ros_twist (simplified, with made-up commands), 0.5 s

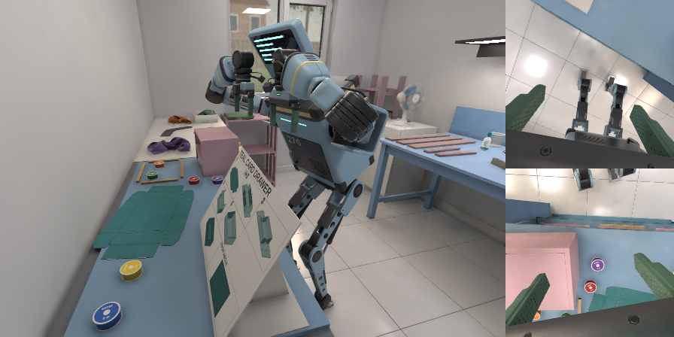R 335 -147 330, 0 0 -100, 0 100 0, 110. L 336 141 321, 0 0 -100, 0 -100 0, 110. Base. Camera 871 821 509, -48 -79 -38, -86 52 1

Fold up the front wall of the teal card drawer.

right_twist: {linear: {x: 0.000, y: 0.000, z: 0.000}, angular: {x: 0.00, y: 0.00, z: 0.00}}
right_gripper: {position: 0.110}
left_twist: {linear: {x: 0.000, y: 0.000, z: 0.000}, angular: {x: 0.00, y: 0.00, z: 0.00}}
left_gripper: {position: 0.110}
cmd_vel: {linear: {x: 0.007, y: -0.129}, angular: {z: 0.173}}
